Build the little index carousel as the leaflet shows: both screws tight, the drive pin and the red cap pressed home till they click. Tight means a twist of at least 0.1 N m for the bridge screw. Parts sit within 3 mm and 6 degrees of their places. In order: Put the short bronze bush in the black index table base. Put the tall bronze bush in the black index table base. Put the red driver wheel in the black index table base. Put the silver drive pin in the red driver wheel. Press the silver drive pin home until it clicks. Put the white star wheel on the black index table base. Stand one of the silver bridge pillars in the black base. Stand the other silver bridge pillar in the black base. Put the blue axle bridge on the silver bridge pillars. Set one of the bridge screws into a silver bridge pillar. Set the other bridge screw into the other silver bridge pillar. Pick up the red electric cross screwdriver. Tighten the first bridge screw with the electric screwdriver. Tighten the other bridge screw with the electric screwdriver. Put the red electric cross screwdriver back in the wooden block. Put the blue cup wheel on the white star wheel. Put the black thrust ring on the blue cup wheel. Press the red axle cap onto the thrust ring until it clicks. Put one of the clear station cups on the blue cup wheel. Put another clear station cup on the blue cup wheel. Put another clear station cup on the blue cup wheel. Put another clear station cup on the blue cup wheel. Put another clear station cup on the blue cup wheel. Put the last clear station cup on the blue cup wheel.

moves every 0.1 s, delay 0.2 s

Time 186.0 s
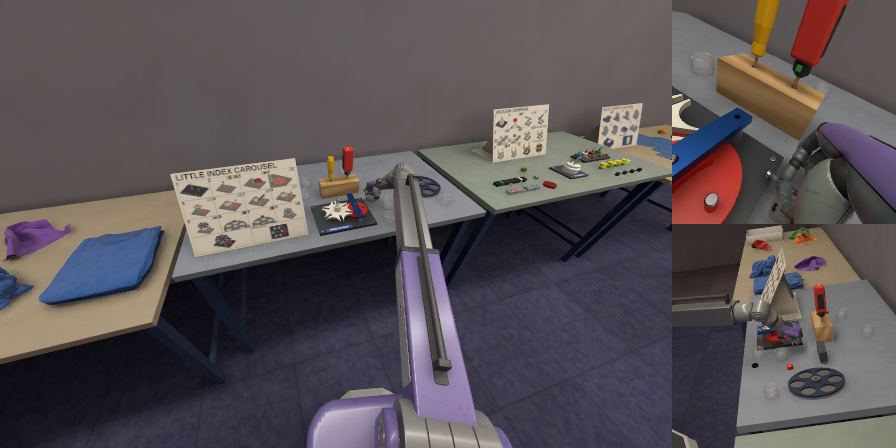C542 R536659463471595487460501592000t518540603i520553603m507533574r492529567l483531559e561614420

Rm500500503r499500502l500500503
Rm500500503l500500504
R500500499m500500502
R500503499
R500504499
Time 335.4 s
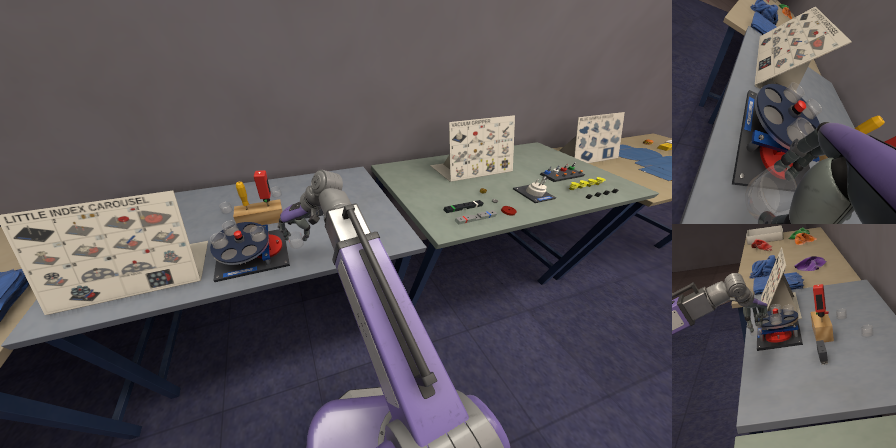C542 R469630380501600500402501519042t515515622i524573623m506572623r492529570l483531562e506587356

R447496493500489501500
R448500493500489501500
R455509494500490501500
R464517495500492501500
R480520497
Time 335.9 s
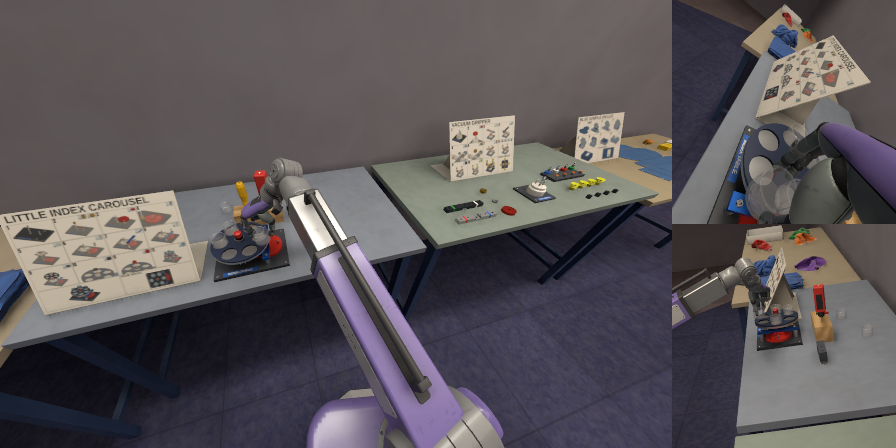C542 R445624378501600500400501502042t515515622i524573623m506572623r492529569l483531561e483582361

R494516499
R501509499
Rt501507499r499500499
Rr499500500l500500502
hold
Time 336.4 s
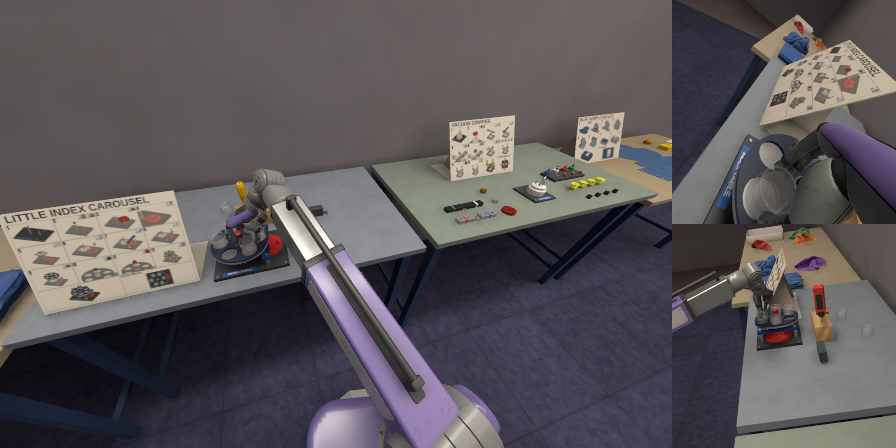C542 R433633376500600500400500493042t515515622i524573623m506572623r492529569l483531561e474589362

hold
R500501501499500501500
R499504502
R499506502499500501500
R500506500
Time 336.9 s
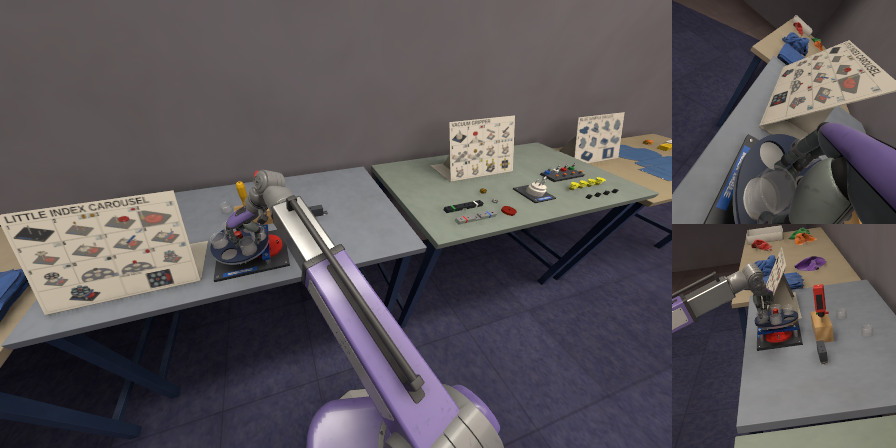C542 R432633376499600499400499493042t515515622i524573623m506572623r492529570l482531562e474589362

R501504499
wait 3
R501499500t500503500i500498500m500499500r500501500
R501500500t501500500i500499500m500499500r500500501l501500500
Rt500499500i500501500m500501500r500500499l500500499
Rr500500499l500500499
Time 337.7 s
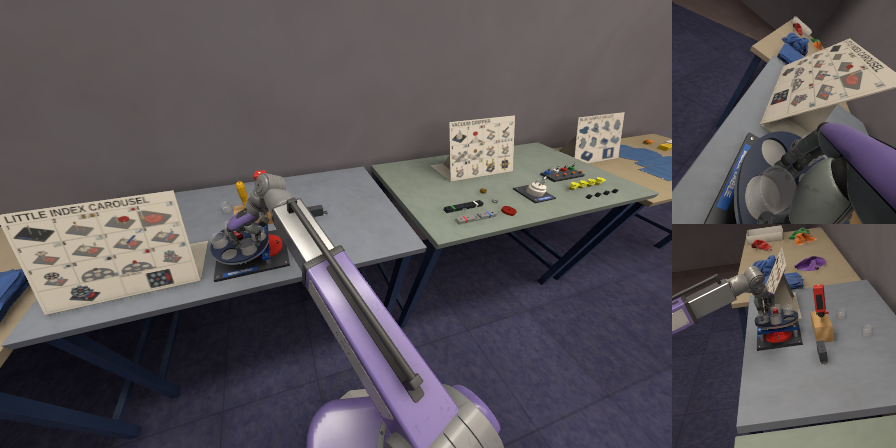C542 R432636377499600499400499493042t515515622i524573623m506572623r492530570l482531562e474592363

Rt500499500i500501500m500502500r500500499l499500500
R501498499t500498500i500501500l500500501
R501492499t500495500i500505500m500505500
R501486499t500494500i500510500m500510500r500501503l501501502
R501483499t499496500l500502504
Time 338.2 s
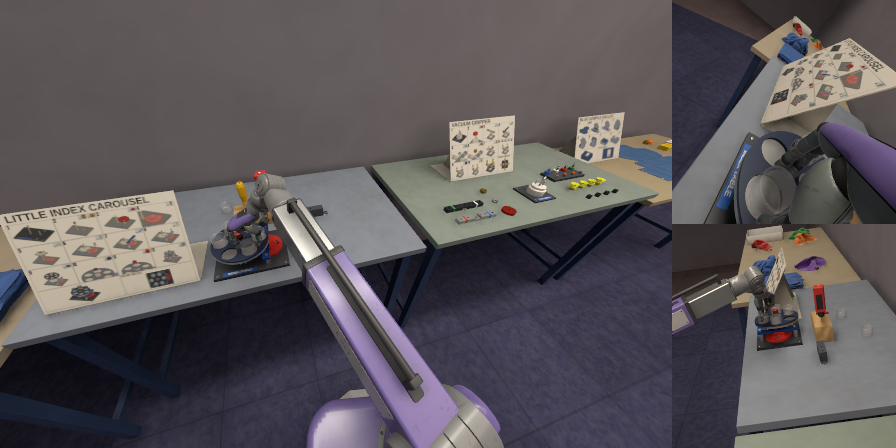C542 R432636377499600499400499493046t516513622i524574623m506574623r492530570l482530562e474592363

R501484500t499500500r500502504l500502504
R501489500t500502500r500501503l500501502
Rt500503500r499501503l500501502
R501498499r499500504l500500504
hold
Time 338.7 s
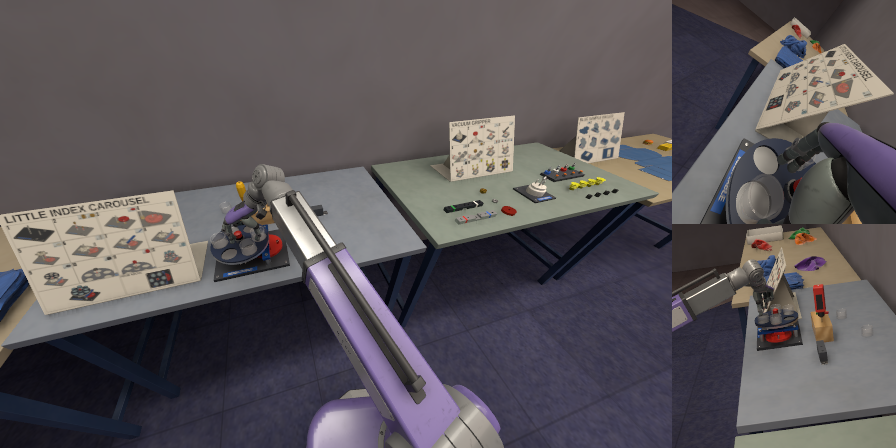C542 R432629377499600499400499493060t515509622i524584623m506584623r492531574l482532566e474586363

Rl500500503
R501498500t500499500i500501500m500502500
R501496500
R502487502m500501500l501500501
R503475506500502500500i500502500
R505465515500506500500
R507462527500510500500i500502500l500500501
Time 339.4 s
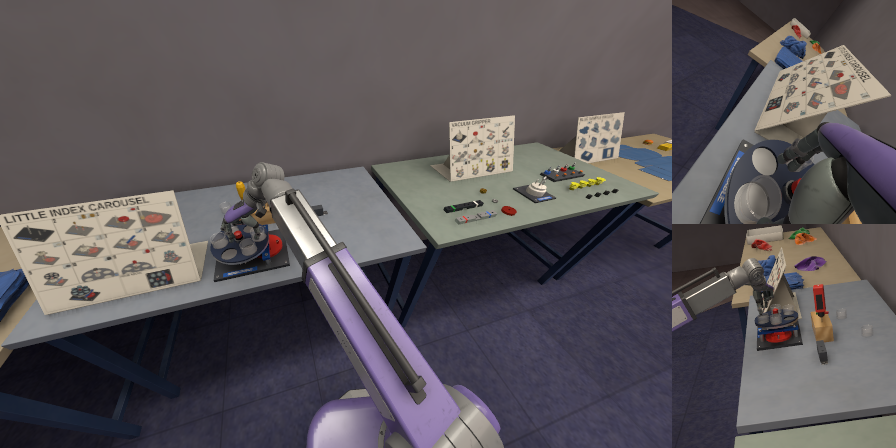C542 R432627377499600499400499493060t515510622i524585623m506585623r491531578l482532570e474584363

R509460537500513500500
R510461541500515500500i500502500
R510462540501515500500
R509465537501514500500i500501500
R508471530501511500500
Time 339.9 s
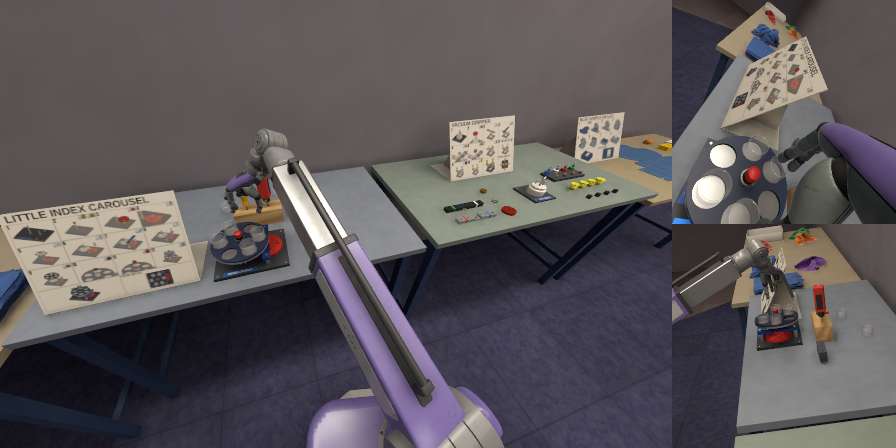C542 R435610390499600498400499509062t515509622i524587623m506585623r491531579l482532570e476568373

R506480521501508500500
R503489511
R502495503
hold
R502499499
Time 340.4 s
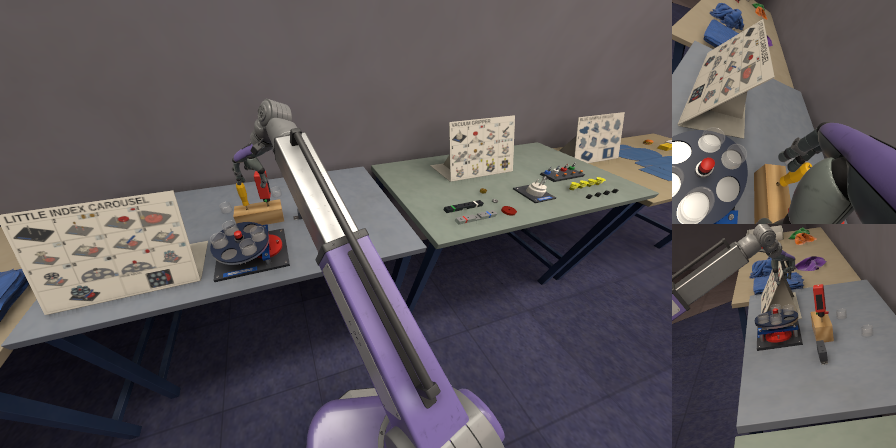C542 R438596406499600499404499529062t515509622i524588623m506585623r491531579l482532570e478556382

R501499499500501500500
R501499499
hold
hold
B507501500
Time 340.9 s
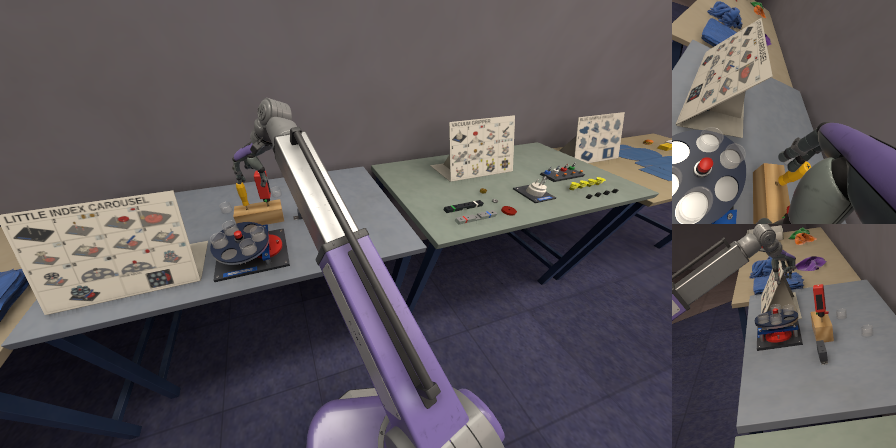C542 R439595406499600499404499529062t515509622i524588623m506585623r491531579l482532570e478556381

B518503500
B530506500
B540508500
B549510500
B553511500
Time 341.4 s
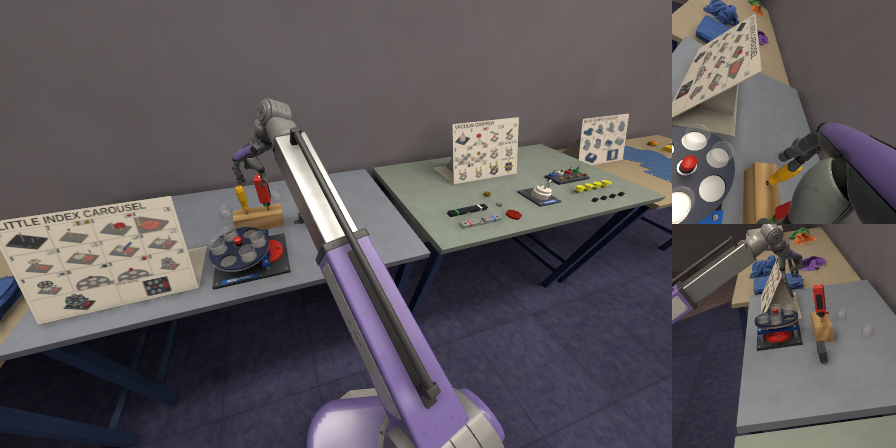C542 R435597405499600500404499529062t515509622i524588623m506585623r491531579l482532570e475558379

B555511499
B555511499
B551510500
B543508500
B533506500
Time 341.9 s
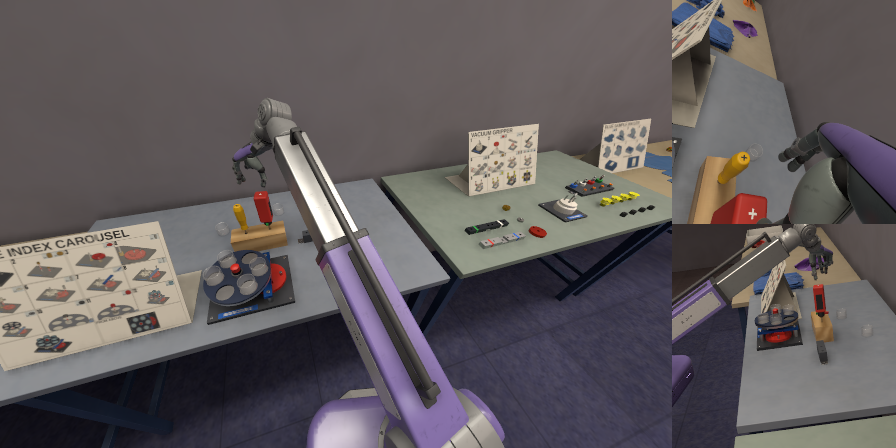C542 R431593407499600499404499528062t515509622i524588623m506585623r491532579l482532570e472554380

B522505500
hold
hold
hold
hold
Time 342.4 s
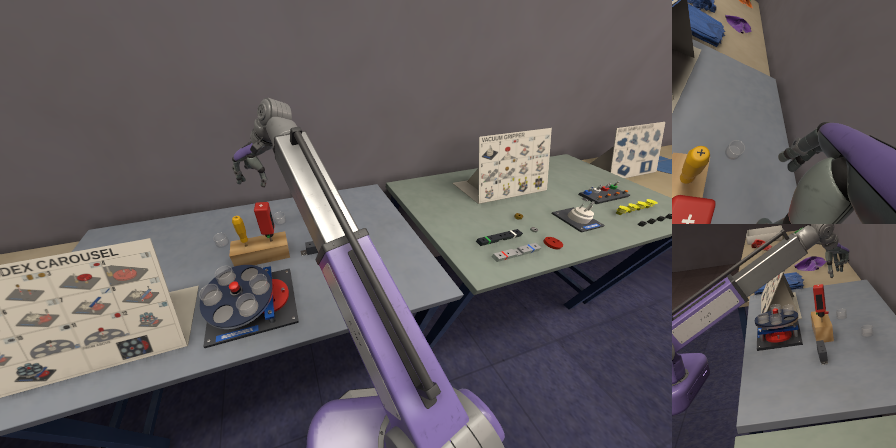C542 R434593406499600499404499529062t515509622i524588623m506585623r491532579l482532570e474554381

hold
hold
hold
R501500500t500499500i500499500m500502500
R502503502500501500500
R503511507500503500500i500499500
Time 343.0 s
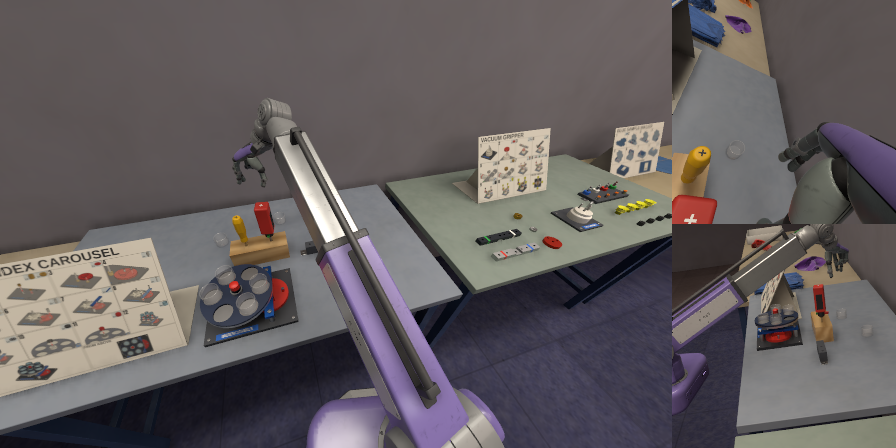C542 R430595403499600499404499528062t515509622i524588623m506585623r491531579l482532570e470556380

R504520513500505500500i500499500
R505530520500507500500
R506536524501509500500
R506540527501510500500
R506541527501510500500m500499500
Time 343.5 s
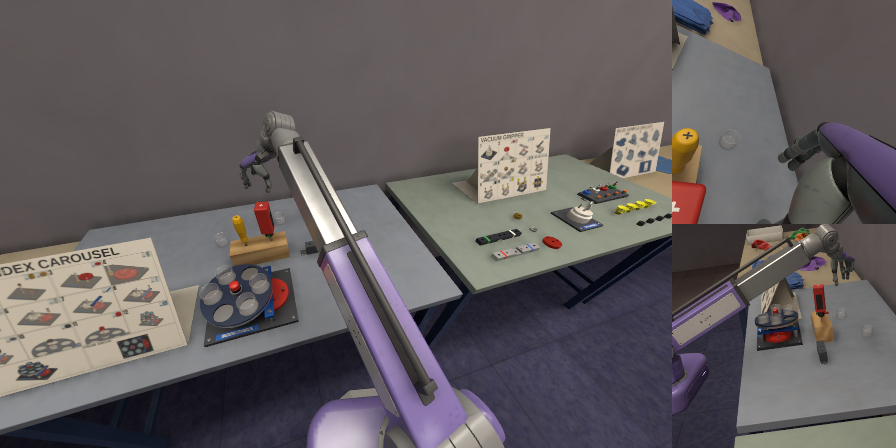C542 R432606410499600499407500536063t515508622i524587623m506587623r491532579l482532570e471563383

R506541527501510500500
R507542527501510500500
R507542527501510500500
R506541526501510500500t500501500
R504540520501508500500
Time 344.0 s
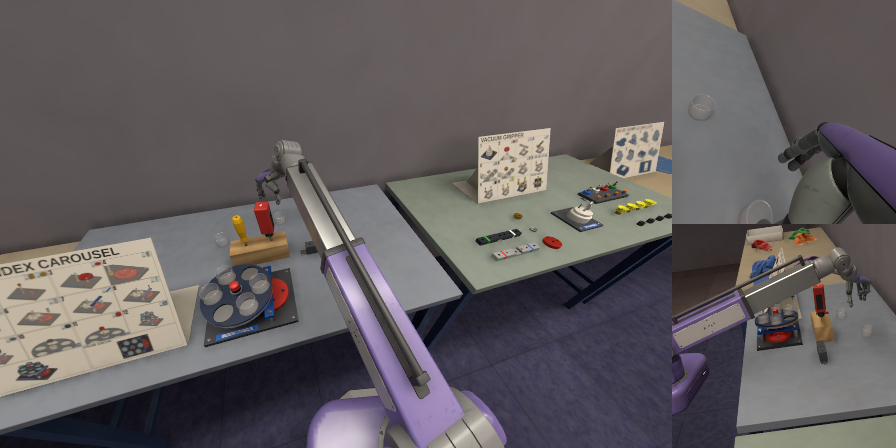C542 R434628425499600500415500552063t515508622i524586623m506586623r491532579l482532570e471582391

R503537514501505500500
R503527507501503500500
R502516502
R501507499
hold
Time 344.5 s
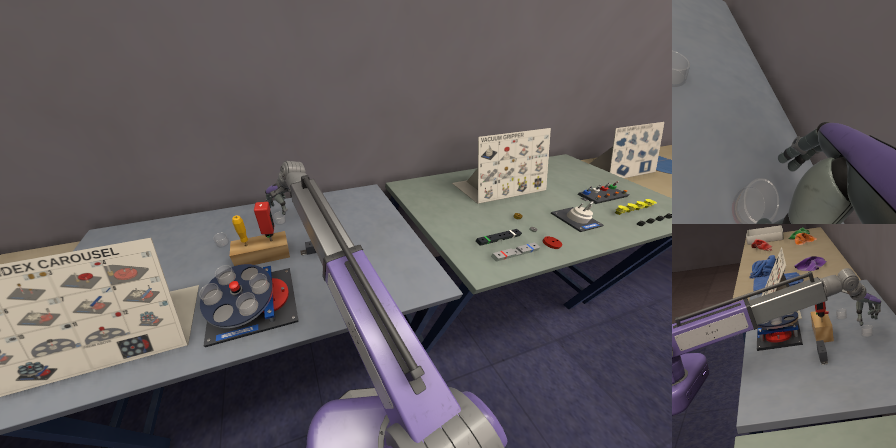C542 R440644436499600500421499562062t515509622i524586623m506586623r491532579l482532570e475597399

hold
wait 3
R500498499
hold
hold
hold
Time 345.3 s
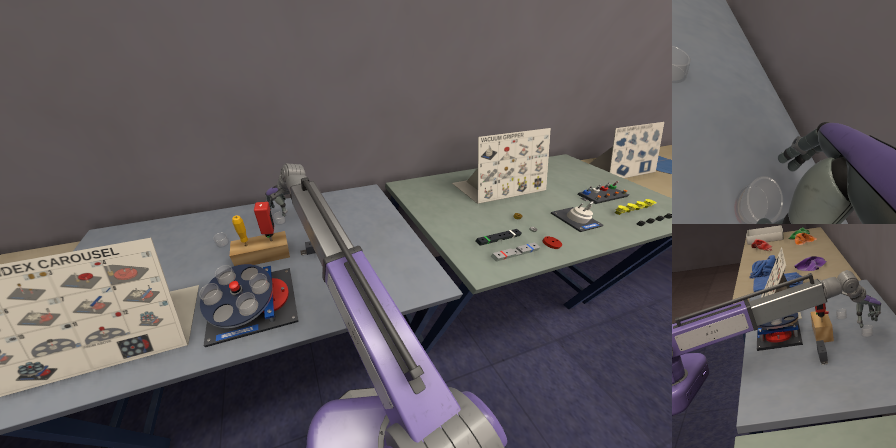C542 R436648433499600500421499561062t515509622i524586623m506586623r491532579l482532570e471601396

R502502498
R503505498t500501500i500499500m500499500
R503510498499500500500t500503500m500498500r500500499
R502514498t500506499i500498500m500497500r501499496l501500497
R501513498t500501500m500499500r500500499l500500501
R501509499t500503500i500498500m500498500r500500499l501500500
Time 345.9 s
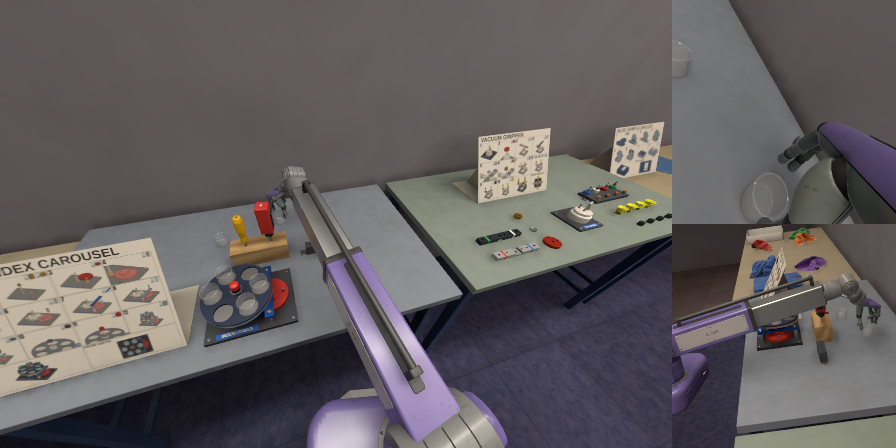C542 R436651433499600500421500561059t515511622i524585623m506585623r491532579l482532570e472603396

Rt500498500i500499500m500501500r500500501l500501502
R501500499m500501500
Rt500499500i500499500m500498500
Rt500503500i500496500m500495500
Rt500504500
Rt500504500i500496500m500495500
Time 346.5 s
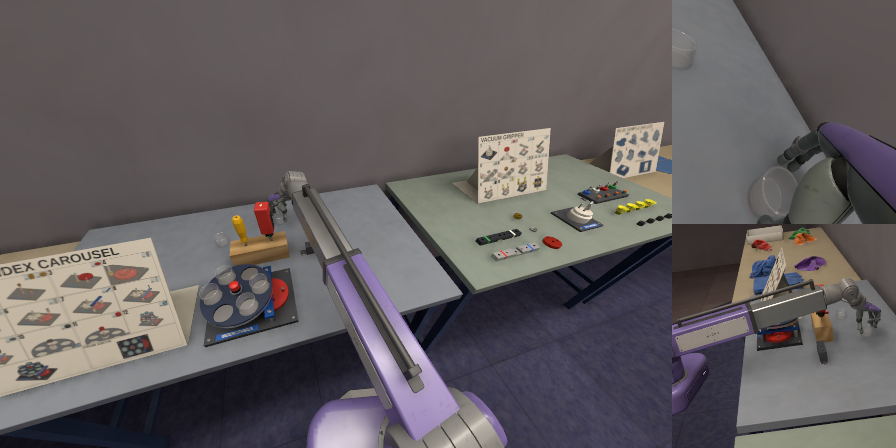C542 R436655432499600499421500561057t515512622i524583623m506584623r491531578l482533570e472607396

Ri500496500m500495500
Rt500502500i500496500m500495500
Rt500502500i500495500m500495500
Rt500502500i500494500m500495500
Rt500498500i500494500m500501500
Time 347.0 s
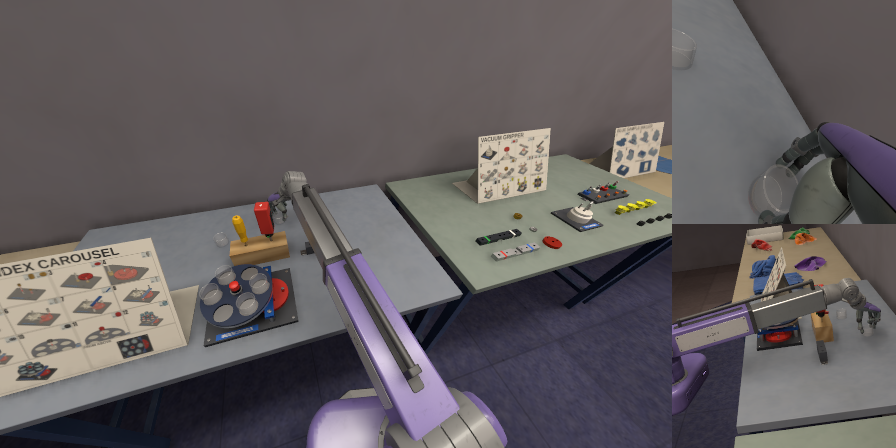C542 R436655432500600499421500561046t515516622i524578623m506577623r491531578l482533570e472607396

Rt500501500i500499500m500499500
Rt500508499i500498500m500497499r500499497l501499498
Rr500499496l501499496
Rt501509498i499496499m500496499r500499496
Rt501508499i499495499m500495499r500499496l501499496
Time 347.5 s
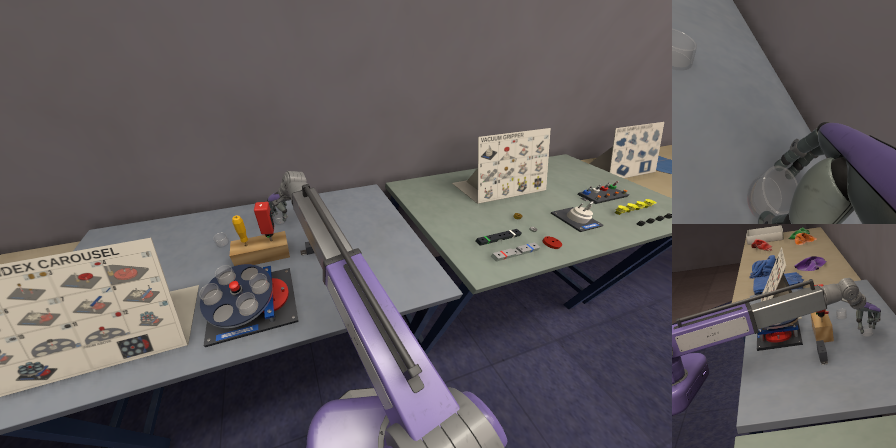C542 R436655432500600499421500561043t515516622i524574623m506574623r491531577l482532569e472607396

Rr500499496l501499496
Rr500499496
Rr500499496l501500497
hold
R501495499r500500497
R501489499
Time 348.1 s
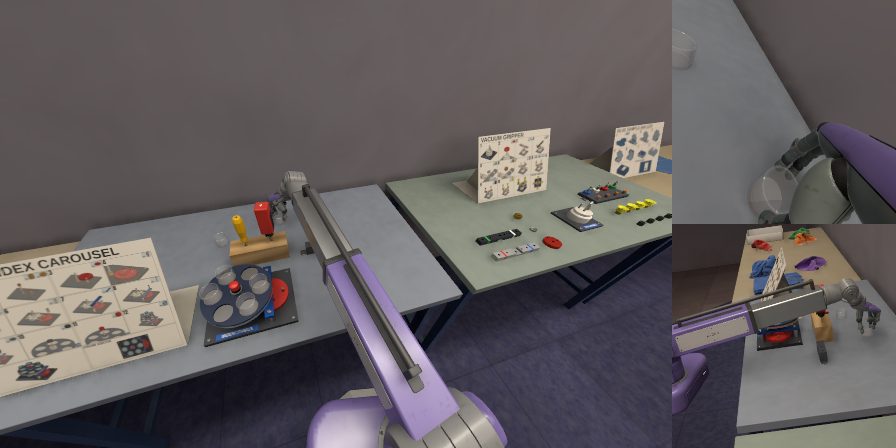C542 R436655432500600499421500561042t515516622i524573623m506573623r492529571l483531562e472607396

R501476499
R501462499t500508499i500496500r500500497
R502451499
R502445499
R501442500
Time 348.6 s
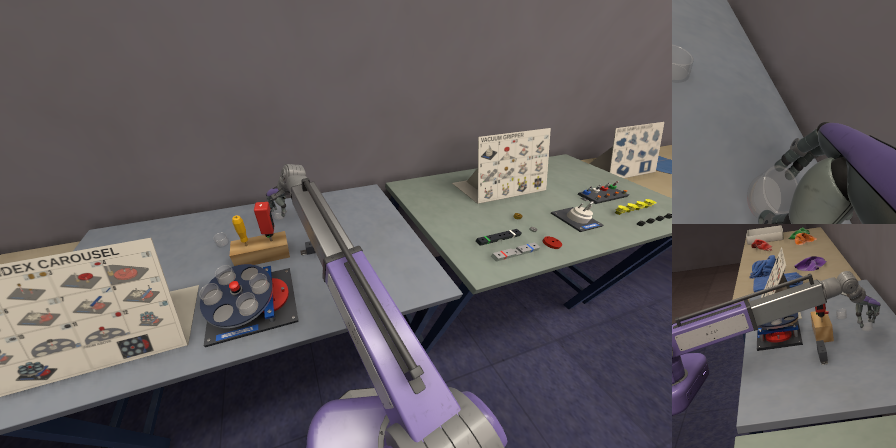C542 R440644435499600500421500562042t515516622i524573623m506573623r492529569l483531561e475597399

R501441500
R501441498
R502441496
R501443489500502500500
R500448480500505500500
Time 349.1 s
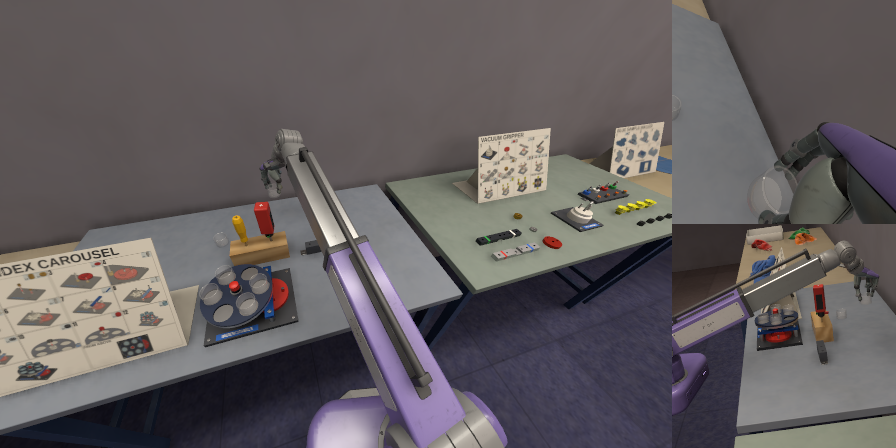C542 R436617432500600500421500561042t515516622i524573623m506573623r492529568l483531560e472574397

R499455467500508500500
R499466456500511500500
R498477448500513500500
R498488444500514500500
R498495442500515500500
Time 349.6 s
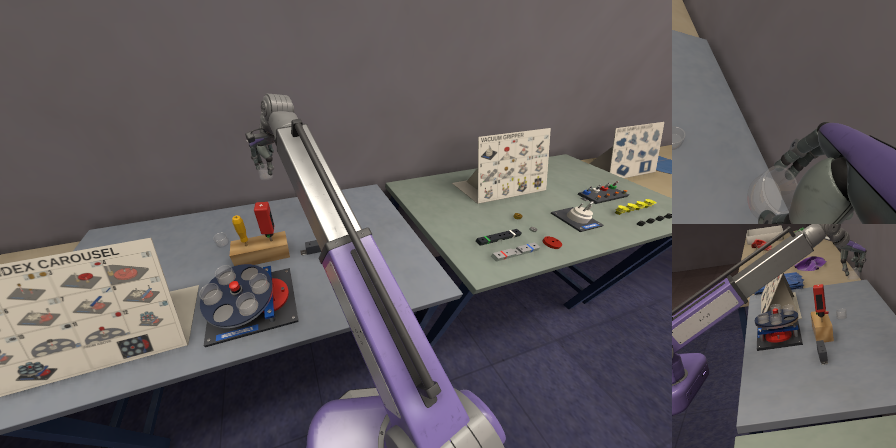C542 R436592420499600500428500569042t515516622i524573623m506573623r492529568l483531560e470553383

R498498443500515500500
R497500442499515500500
R498500442499514500500
R498501442499514499500
R497502442500515499500
